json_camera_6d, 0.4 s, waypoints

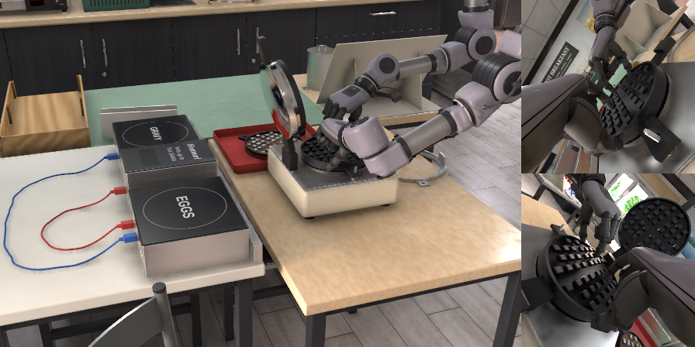R 199 -101 1572, -35 87 33, -67 1 -74, 45, tips 14 3 124, 24 82 126, 5 43 75, -11 40 66, -27 37 60. L 170 -48 1467, -33 58 75, 4 80 -60, 33, tips 14 -10 124, 23 -74 126, 5 -44 74, -11 -40 66, -27 -37 59. Base. Camera 747, 0 -89 -45
{"right": {"position": [0.199, -0.101, 1.572], "rotation": [0.651, 0.485, -0.584, -0.673, 0.011, -0.740], "gripper": 0.045, "thumb": [0.014, 0.003, 0.124], "index": [0.024, 0.082, 0.126], "middle": [0.005, 0.043, 0.075], "ring": [-0.011, 0.040, 0.066], "little": [-0.027, 0.037, 0.060]}, "left": {"position": [0.170, -0.048, 1.467], "rotation": [0.944, 0.167, 0.284, 0.039, 0.799, -0.600], "gripper": 0.033, "thumb": [0.014, -0.010, 0.124], "index": [0.023, -0.074, 0.126], "middle": [0.005, -0.044, 0.074], "ring": [-0.011, -0.040, 0.066], "little": [-0.027, -0.037, 0.059]}, "base": [0.000, 0.000, 0.000]}

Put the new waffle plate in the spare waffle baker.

{"right": {"position": [0.196, -0.097, 1.570], "rotation": [0.636, 0.480, -0.604, -0.683, -0.013, -0.730], "gripper": 0.033, "thumb": [0.027, 0.031, 0.123], "index": [0.025, 0.093, 0.126], "middle": [0.005, 0.043, 0.075], "ring": [-0.011, 0.039, 0.066], "little": [-0.027, 0.038, 0.060]}, "left": {"position": [0.172, -0.044, 1.476], "rotation": [0.949, 0.153, 0.274, 0.037, 0.811, -0.584], "gripper": 0.019, "thumb": [0.026, -0.038, 0.119], "index": [0.024, -0.083, 0.126], "middle": [0.005, -0.044, 0.074], "ring": [-0.011, -0.040, 0.067], "little": [-0.027, -0.037, 0.060]}, "base": [0.000, 0.000, 0.000]}
